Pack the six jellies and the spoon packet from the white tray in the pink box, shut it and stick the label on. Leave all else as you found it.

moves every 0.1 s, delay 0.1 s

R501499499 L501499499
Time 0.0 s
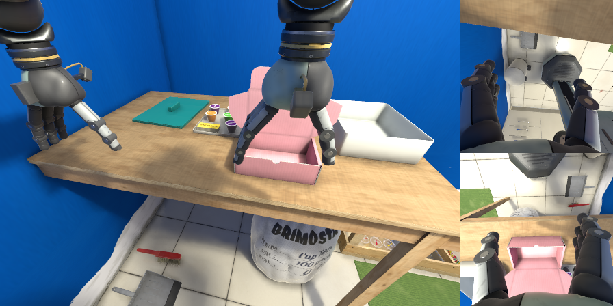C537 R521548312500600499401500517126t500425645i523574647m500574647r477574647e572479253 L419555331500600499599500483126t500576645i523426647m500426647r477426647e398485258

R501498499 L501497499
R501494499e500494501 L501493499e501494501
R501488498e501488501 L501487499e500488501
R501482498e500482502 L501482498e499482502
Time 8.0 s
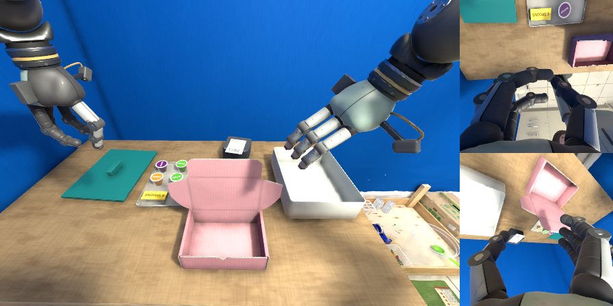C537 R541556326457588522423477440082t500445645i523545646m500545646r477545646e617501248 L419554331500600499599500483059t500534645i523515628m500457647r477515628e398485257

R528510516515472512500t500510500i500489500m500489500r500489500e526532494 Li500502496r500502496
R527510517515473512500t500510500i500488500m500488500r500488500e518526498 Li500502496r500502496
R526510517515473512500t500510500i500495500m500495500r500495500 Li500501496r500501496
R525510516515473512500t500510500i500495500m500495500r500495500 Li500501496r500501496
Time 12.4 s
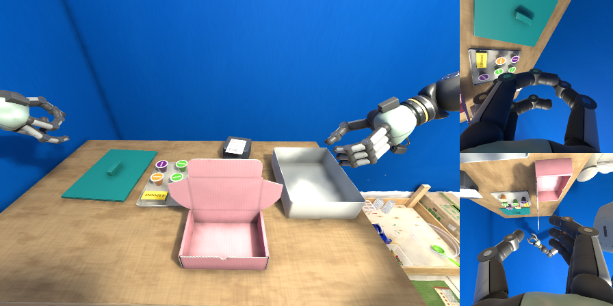C537 R563565340418558500500500400042t500469645i523529647m500529647r477529647e629522254 L377563368523567570459441570059t500534645i523518616m500457647r477518616e356543249

L520502534502480474500e504531532
Re499500502 L525498535501480473500e507528534
L530493536501480472500e510526537
L534486536501481472500e514521540
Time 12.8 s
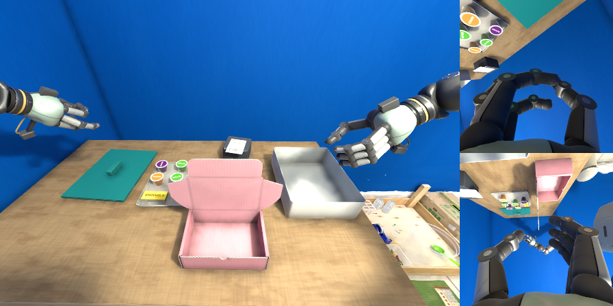C537 R563565340418558500500500400042t500469645i523529647m500529647r477529647e629522254 L386563384525557579421465550059t500534645i523518616m500457647r477518616e357557262

L536484535500482471500e517518540
L535479533500482470500e519511539
L534476531499482469500
L532473527498482468500
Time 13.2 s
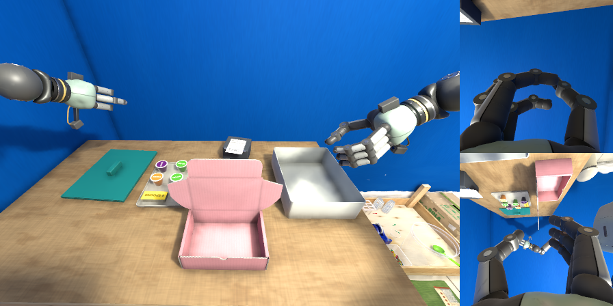C537 R563565340418558500500500400042t500469645i523529647m500529647r477529647e629522254 L400555399525546585403505526059t500534645i523518616m500457647r477518616e364564278

L531473525497482465500
L529474522497483465500
L527475520496483464500e531506534
L525477518494483463500e534504534
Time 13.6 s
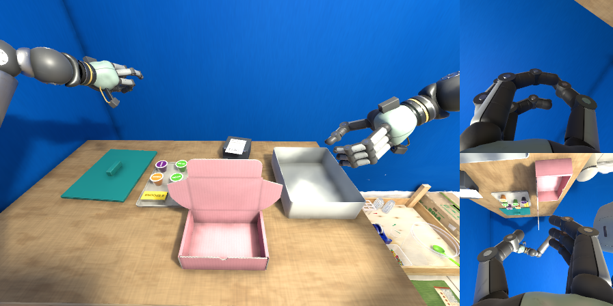C537 R563565340418557500500500400042t500469645i523529647m500529647r477529647e629522254 L413544411524537590416554500059t500534645i523518616m500457647r477518616e374566294

L527480517493483461500e534502531
L528482515492484461500e534500528
L530483513491485462500e537500527
L532486511490485462500e540498526
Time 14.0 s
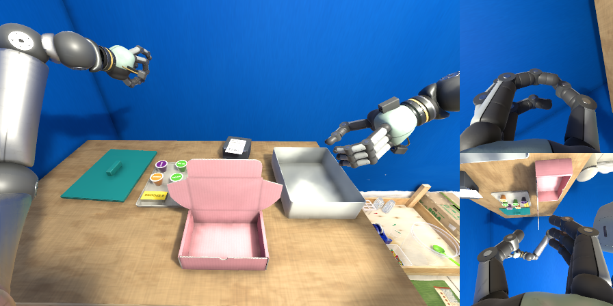C537 R563565340418557500500500400042t500469645i523529647m500529647r477529647e629522254 L425536419523535591462589475059t500534645i523518616m500457647r477518616e389567307

L535488509490485462500e541497523
L538488508489485461500e542495521
L541487506488485462500e547492520
L542485504488486464500e552489518
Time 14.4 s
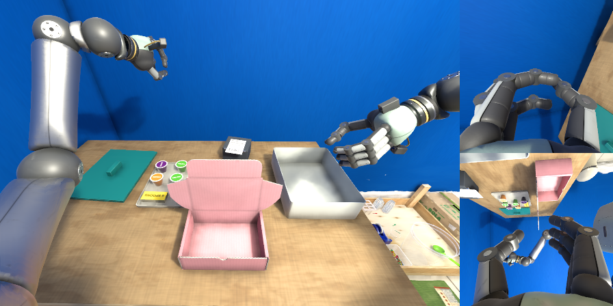C537 R563565340418557500500500400042t500469645i523529647m500529647r477529647e628521253 L440531423523537590523588458059t500534645i523518616m500457647r477518616e406565318

L537479501490489470500e553489515
Re499499502 L522476498493493482500e548487510
L502478497497498496500e538488507
L486483497501503507500e526493503
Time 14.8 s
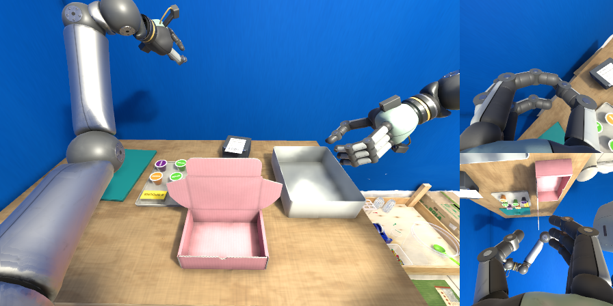C537 R563565340418557500500500400042t500469645i523529647m500529647r477529647e628522253 L453522424525540588557567453059t500534645i523518616m500457647r477518616e427560324

L478493498502506513500e515497501
L477498500501507515500e508495500
L479503500500507516500e506497500
L482505499500509516500e505497499
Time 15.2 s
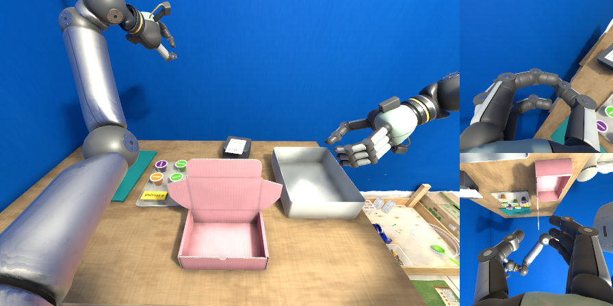C537 R563565340418557500500500400042t500469645i523529647m500529647r477529647e628521253 L444520425525544586539577449059t500534645i523518616m500457647r477518616e436556325

L485508499499510516500e503497500
L486509499498510516500e501496499
L488510499497511516500e499495500
L490511499496513516500e497493500
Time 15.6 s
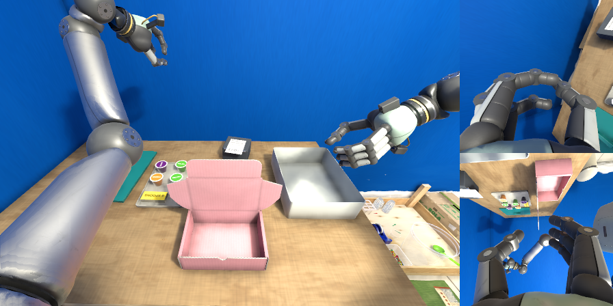C537 R563565340418557500500500400042t500469645i523529647m500529647r477529647e628521253 L438525425527552581513581443059t500534645i523518616m500457647r477518616e439555325

L492511498496513516500e496493499
L492510498496514515500e494492500
L493510497496514514500e494492498
L494510496496515514500e493491498
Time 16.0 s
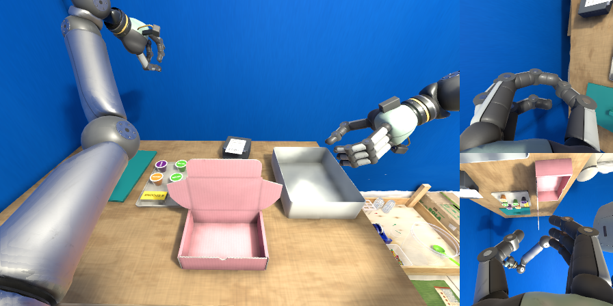C537 R563565340418557500500500400042t500469645i523529647m500529647r477529647e628521253 L435530425530564571482577439059t500534645i523518616m500457647r477518616e438551325

L495509495497516514500e493491498
L496508495497517513500e493491499
L497507494497517513500e493490498
L498506493498517513500e492489498
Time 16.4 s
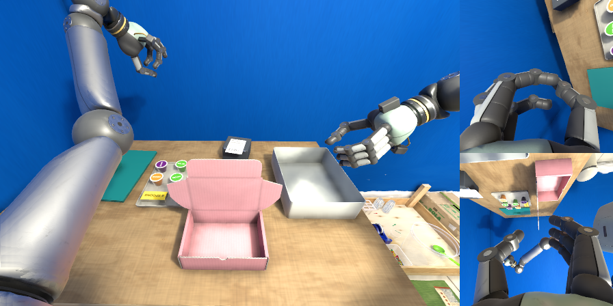C537 R563565340418557500500500400042t500469645i523529647m500529647r477529647e628521253 L433535423532573560453567443059t500534645i523518616m500457647r477518616e436547324

L498504493499517512500e492489498
L498504493499518511500e494489497
L498503492499518511500e495489497
L499502492499518511500e493488498
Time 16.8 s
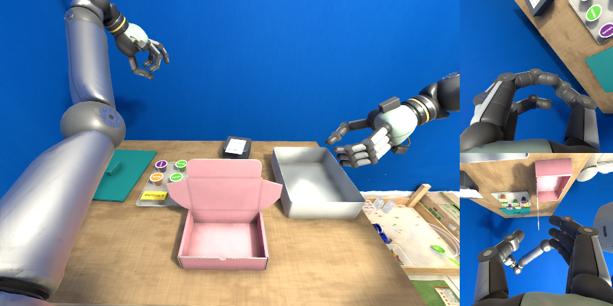C537 R563565340418557500500500400042t500469645i523529647m500529647r477529647e628521253 L433537421533580549429556457059t500534645i523518616m500457647r477518616e434543324

L499502492500517511500e494488497
L498501492500517510500e494488497
L497501492500517509500e495489497
L497500492501516509500
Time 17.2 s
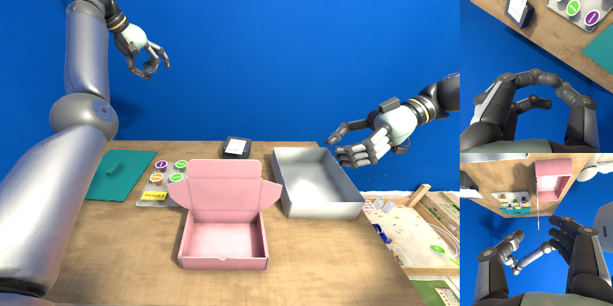C537 R563565340418557500500500400042t500469645i523529647m500529647r477529647e628521253 L432538418532586540413543478059t500534645i523518616m500457647r477518616e432539323

L497500492501516509500
L497501491500516508500e495488496
L496500491500515507500e496491496
L497501492500514507500e497490496
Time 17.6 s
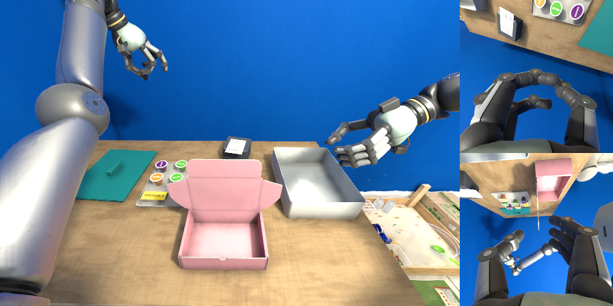C537 R563565340418557500500500400042t500469645i523529647m500529647r477529647e628521253 L431539415530589533405532500059t500534645i523518616m500457647r477518616e430535321

L496501492500513506500e497490496
L496501492500513506500e498491496
L496501492500512505500e497491496
L496500492500511505500
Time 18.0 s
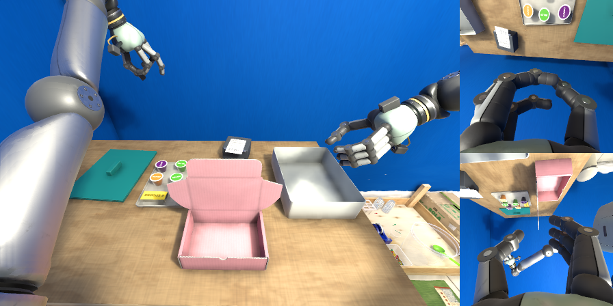C537 R563565340418557500500500400042t500469645i523529647m500529647r477529647e628521253 L429539413528592528405523519059t500534645i523518616m500457647r477518616e429531320

L495500492500511504500
L495501491500510504500e498494498
L496501491500509503500e501500500
L498502493500508503500e500497499
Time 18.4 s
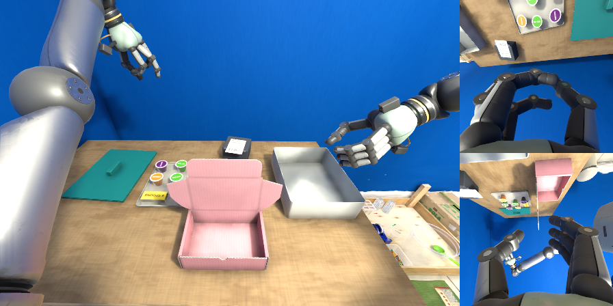C537 R563565340418557500500500400042t500469645i523529647m500529647r477529647e628521253 L427539411526594523407517534059t500534645i523518616m500457647r477518616e428528319

L496500493500508503500e498493497
L496501493500507502500e498495498
L497501493500506502500e499495498
L497501493500506502500e499495498
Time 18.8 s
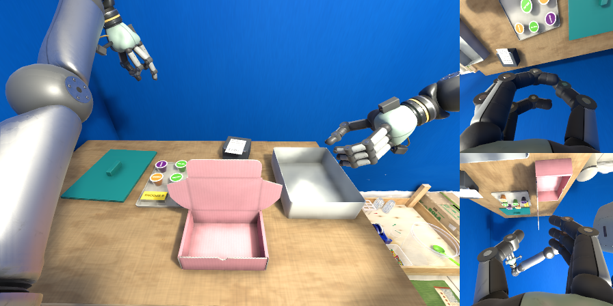C537 R563565340418557500500500400042t500469645i523529647m500529647r477529647e628521253 L426540409525595520411514544059t500534645i523518616m500457647r477518616e427527318

L498500494500505501500
L498500494500504501500
L498501494500503501500
L498501495500502501500
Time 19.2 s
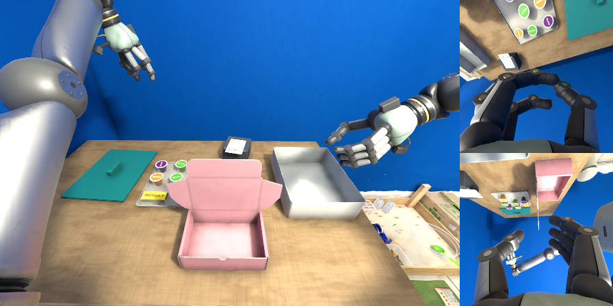C537 R563565340418557500500500400042t500469645i523529647m500529647r477529647e628521253 L425540408524595518414512550059t500534645i523518616m500457647r477518616e426525317

L499501496500502500500
hold
hold
L500500496
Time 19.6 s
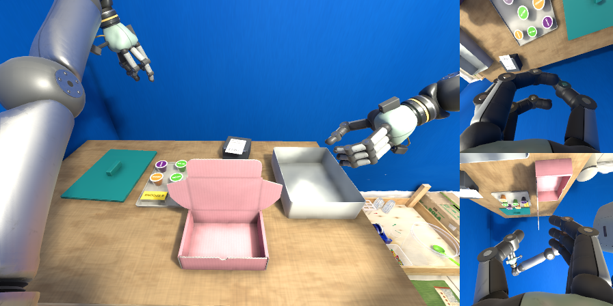C537 R563565340418557500500500400042t500469645i523529647m500529647r477529647e628521253 L424540408525595518416512552059t500534645i523518616m500457647r477518616e426524317

hold
L494502496e497493496
L485505496500501500500e492492493
L486509496e492512504
L492516496500501500500e493530511
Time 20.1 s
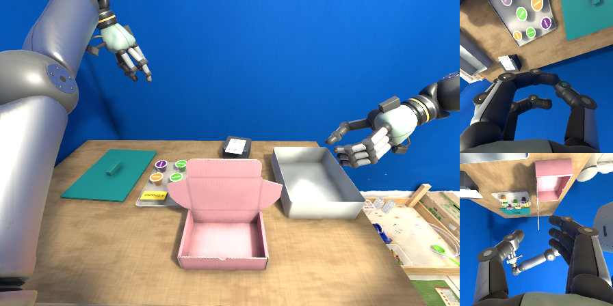C537 R563565340418557500500500400042t500469645i523529647m500529647r477529647e628521253 L421541407525595517416512553059t500534645i523518616m500457647r477518616e424522315

L496523497e491526508
L498523497e489513502
L500524496501501500500e490510501
L502534495501502500500e491516502
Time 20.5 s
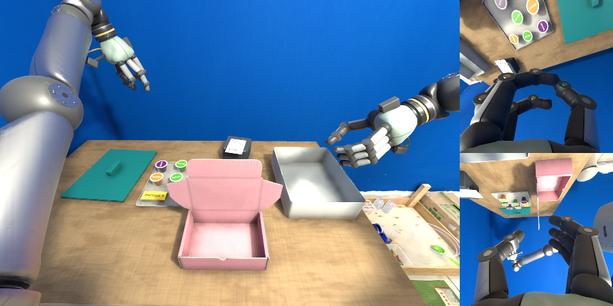C537 R563565340418557500500500400042t500469645i523529647m500529647r477529647e628521253 L419549407525595517416512553059t500534645i523518616m500457647r477518616e420531318

L504546496500502500500e490520503
L504554497499502500500
L504554497500502500500
L504553497500502500500
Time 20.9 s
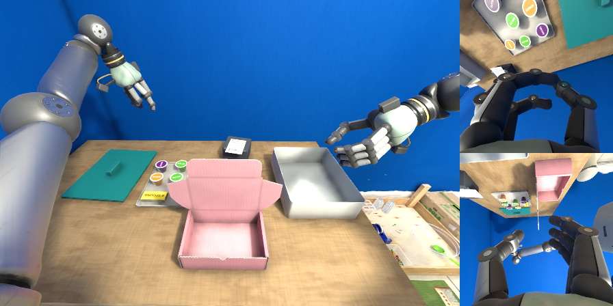C537 R563565340418557500500500400042t500469645i523529647m500529647r477529647e628521253 L420568407525595517418512555059t500534645i523518616m500457647r477518616e416539320

L505551496500502500500
L505551496500502500500
L505552497500502500500
L504549498
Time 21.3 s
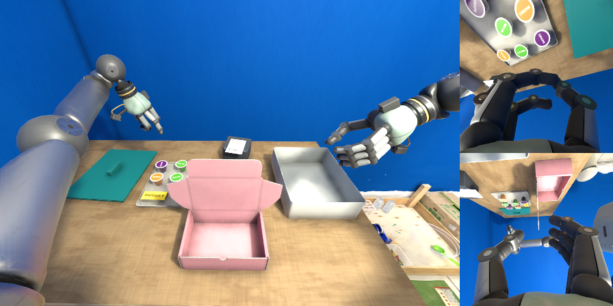C537 R563565340418557500500500400042t500469645i523529647m500529647r477529647e628521253 L422591407525595516419512558059t500534645i523518616m500457647r477518616e414550321

L504544497500501500500
L503533497500501500500
L502521497500501500500
L501509497
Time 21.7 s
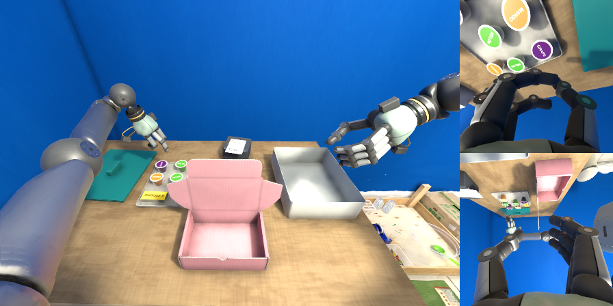C537 R563565340418557500500500400042t500469645i523529647m500529647r477529647e628521253 L424610406525596515420512559059t500534645i523518616m500457647r477518616e416563321

hold
hold
L500499498
hold
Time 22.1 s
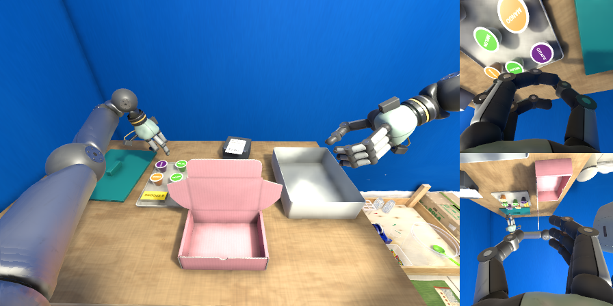C537 R563565340418557500500500400042t500469645i523529647m500529647r477529647e628521253 L424613406525596515420512559059t500534645i523518616m500457647r477518616e416565322

L500501497
L497509495
L494520494
L492531492
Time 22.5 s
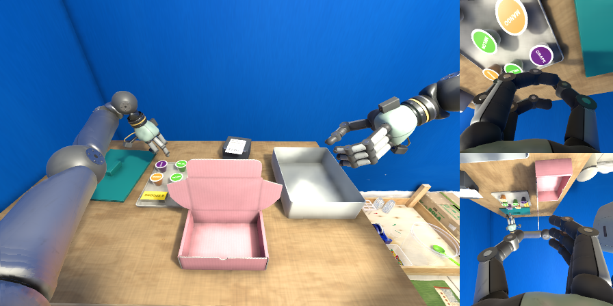C537 R563565340418557500500500400042t500469645i523529647m500529647r477529647e628521253 L423616406525596515420512559059t500534645i523518616m500457647r477518616e416566321

L492535492
L495530495
L498521497
L501509497
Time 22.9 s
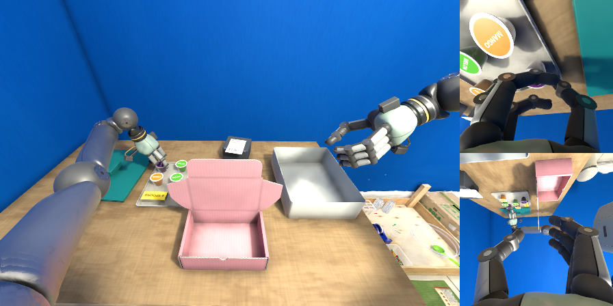C537 R563565340418557500500500400042t500469645i523529647m500529647r477529647e629521253 L421630404525596515420512559059t500534645i523518616m500457647r477518616e416576320

hold
L500499498
hold
hold
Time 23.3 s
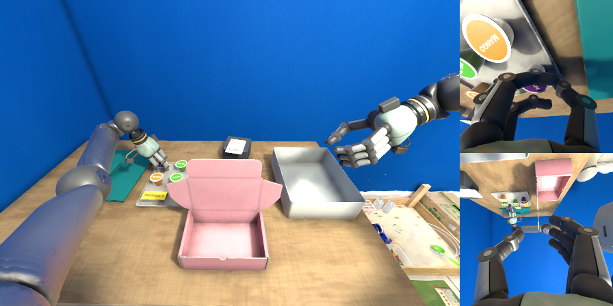C537 R563565340418557500500500400042t500469645i523529647m500529647r477529647e628521253 L421631404525596515420512560059t500534645i523518616m500457647r477518616e416578319

hold
hold
L500498497
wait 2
L500499497t500497500m500502500
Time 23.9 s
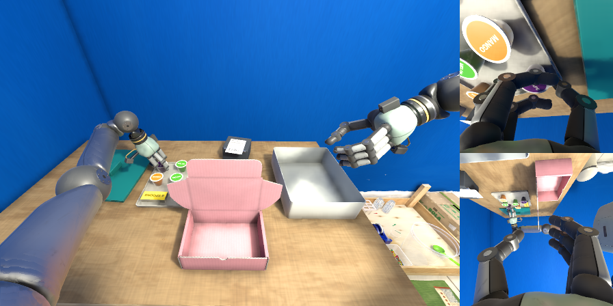C537 R563565340418557500500500400042t500469645i523529647m500529647r477529647e628521253 L420631404525596515420512559059t500534645i523518616m500457647r477518616e416578319

Lt500493500m500505500
hold
Lt500494500m500505501
Lm500504501
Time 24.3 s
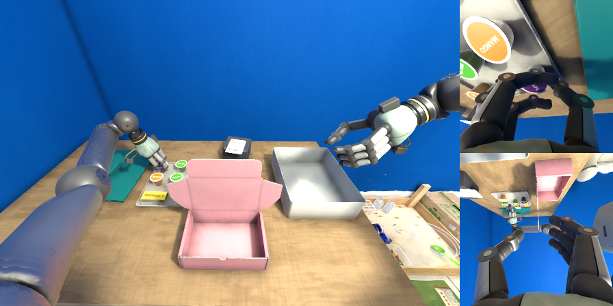C537 R563565340418557500500500400042t500469645i523529647m500529647r477529647e628521253 L420631404525596515420512559050t500529645i523518616m500461647r477518616e416578319

Lm500504500
Lm500505500
Lm500505500
Lm500505500
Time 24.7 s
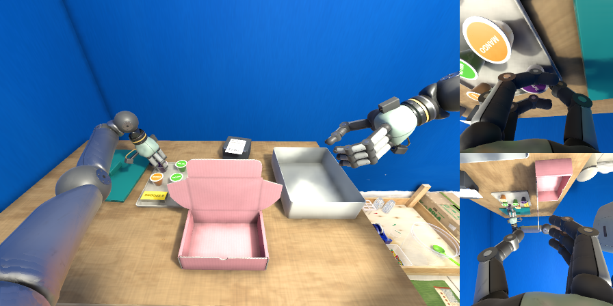C537 R563565340418557500500500400042t500469645i523529647m500529647r477529647e628521253 L420631404525596515420512559043t500527645i523518616m500466647r477518616e416578319

Lt500499499m500506499
hold
hold
Lt500497499
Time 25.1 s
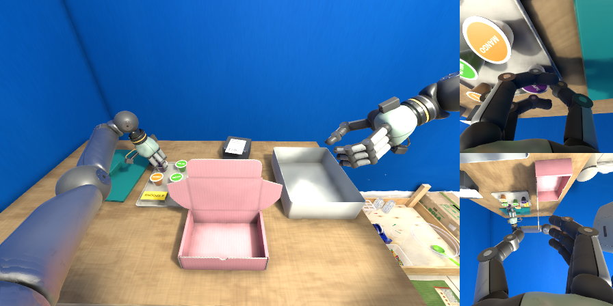C537 R563565340418557500500500400042t500469645i523529647m500529647r477529647e628521253 L420631404525596515420512559041t500527645i523518616m500468647r477518616e416578319

L500497498t500496499
L500489498t500495499
L500480499501500500500
L500473503503500500500e503490503
L499471509506500501500
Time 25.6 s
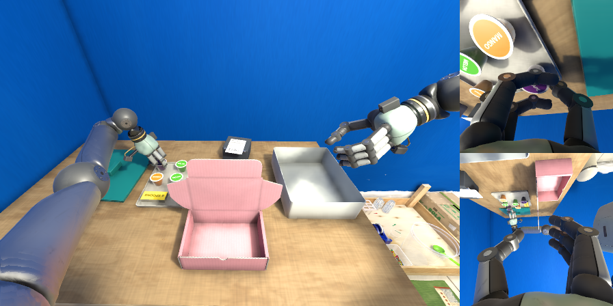C537 R563565340418557500500500400042t500469645i523529647m500529647r477529647e628521253 L420627404525595516420511560040t500526645i523518616m500468647r477518616e415575320

L499478518511500501500
L498486525516500502500
L498491527517501502500e509529495
L498492525515501501500e504524494
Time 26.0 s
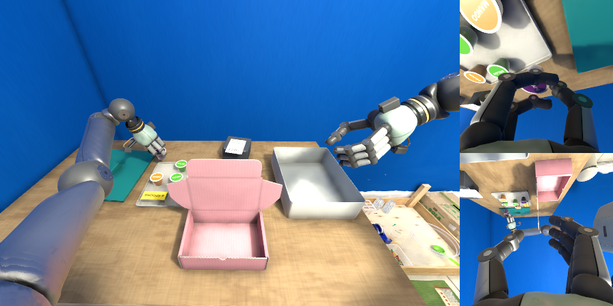C537 R563565340418557500500500400042t500469645i523529647m500529647r477529647e628521253 L419618413523592530420500560040t500526645i523518616m500468647r477518616e418578320

L498493519512500501500
L498495512509500501500
L499497505
hold
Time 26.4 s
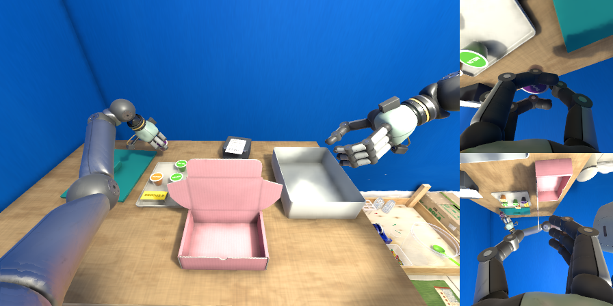C537 R563565340418557500500500400042t500469645i523529647m500529647r477529647e628521253 L419616422522586546421488560040t500526645i523518616m500468647r477518616e419584318

L500499499501499500500
L500499498
hold
hold
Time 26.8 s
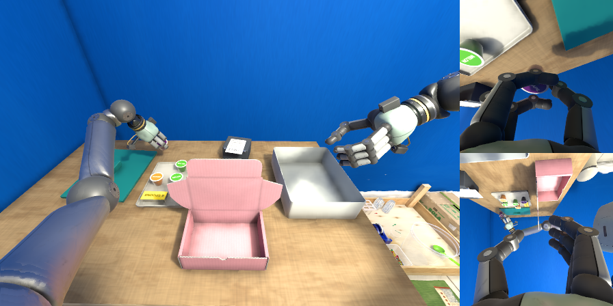C537 R563565340418557500500500400042t500469645i523529647m500529647r477529647e628521253 L418615423521585547421487559040t500526645i523518616m500468647r477518616e419585318

Le492492500
Le486485501
Le485485500
L499499497e486485500
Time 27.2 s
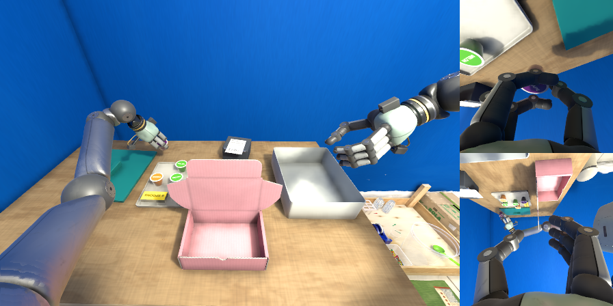C537 R563565340418557500500500400042t500469645i523529647m500529647r477529647e628521253 L418616423521585547421487559040t500526645i523518616m500468647r477518616e416583318

Le487484500
Le490484501
Le493484501
L500499498e494486501
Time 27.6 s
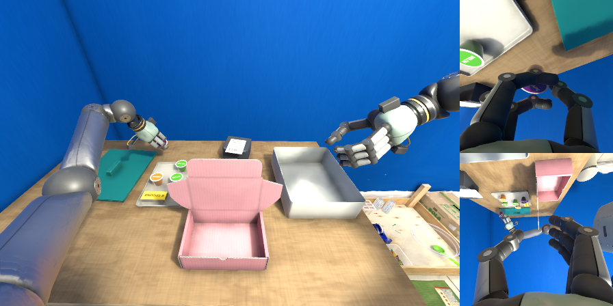C537 R563565340418557500500500400042t500469645i523529647m500529647r477529647e628521253 L418615423521585548421487559040t500526645i523518616m500468647r477518616e410577317

Le492481500
Le494483501
L500499498e494482501
Le492477500
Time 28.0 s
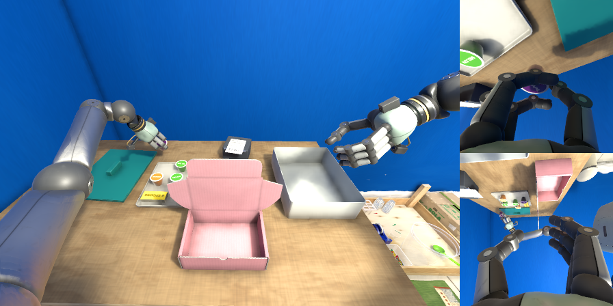C537 R563565340418557500500500400042t500469645i523529647m500529647r477529647e628521253 L418616423521585547421487559040t500526645i523518616m500468647r477518616e408574317

Le495481500
Le497483501
L500498498500500500500e494478500
Le494475500
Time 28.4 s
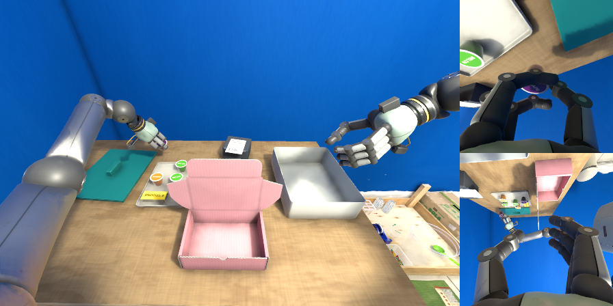C537 R563565340418557500500500400042t500469645i523529647m500529647r477529647e628521253 L418616423522585547421487560040t500526645i523518616m500468647r477518616e406570317

Le495479500
L498500496e497487500
Le497485500
Le498487500
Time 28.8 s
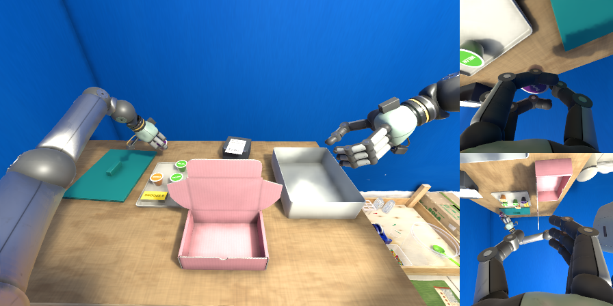C537 R563565340418557500500500400042t500469645i523529647m500529647r477529647e628521253 L419616423522585547421487560040t500526645i523518616m500468647r477518616e402564316

L500499498e500489501
Le500488500
L500499498500499500500
Le504493502
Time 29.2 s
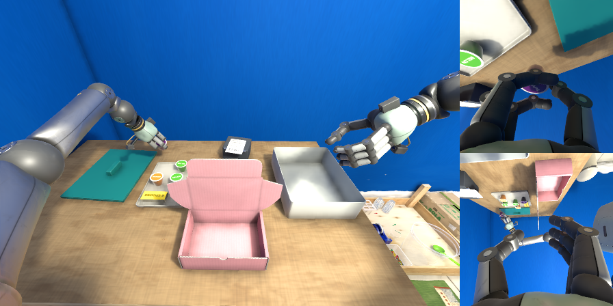C537 R563565340418557500500500400042t500469645i523529647m500529647r477529647e628521253 L418616423522585547421487560040t500526645i523518616m500468647r477518616e400559315

hold
hold
hold
L502497489499501500500
